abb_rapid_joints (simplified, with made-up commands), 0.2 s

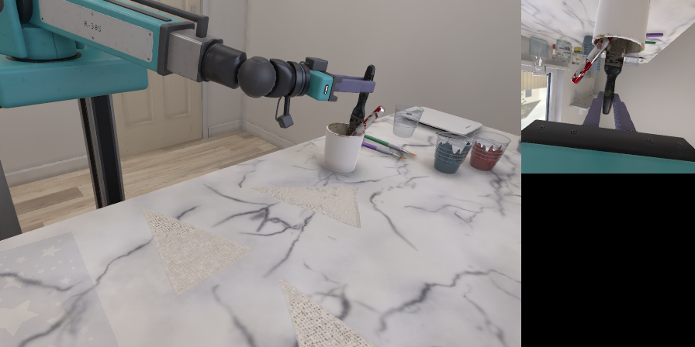R joints -24 81 55 90 -49 -97, 638 491 200, 27 96 -11, -96 27 0, 23. Torso joints 701. Camera 1081 -229 394, -64 61 -47, 66 75 7
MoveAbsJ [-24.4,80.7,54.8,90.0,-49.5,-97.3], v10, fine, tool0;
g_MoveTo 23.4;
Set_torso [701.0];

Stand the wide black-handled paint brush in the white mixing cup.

MoveAbsJ [-24.5,78.6,59.3,91.0,-49.2,-99.5], v150, fine, tool0;
g_MoveTo 0.3;
